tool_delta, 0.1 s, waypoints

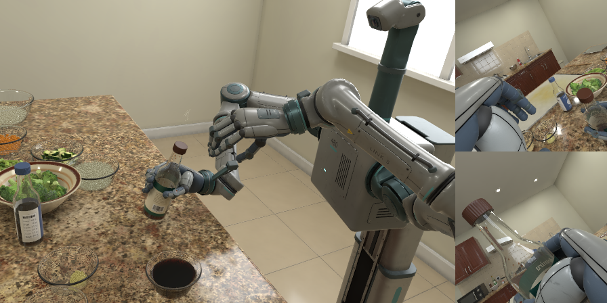R -101 512 816, -40 1 -91, -84 -40 37, 30, tips 15 24 121, 21 73 122, 4 65 120, -13 68 119, -29 75 108. L 39 363 738, -43 89 13, 90 41 16, 49, tips 15 -15 122, 21 -80 123, 4 -80 122, -12 -80 120, -28 -82 106. Camera 658, 5 44 90, 99 -11 0

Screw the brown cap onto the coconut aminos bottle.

R476527519509501518485t501522494i500486498m500499500r500497499l502497500 L499500500500500501501t500500500i500499500m500500500r500500500l500501500
